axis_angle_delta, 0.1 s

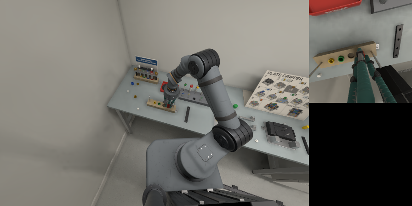R 476 33 54, 0 0 -100, 17 -98 -1, 27. Camera 9 165 826, 54 -2 -84, -5 -100 0

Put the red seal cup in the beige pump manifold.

position: 0.0 0.0 -0.2; gripper: 1.7
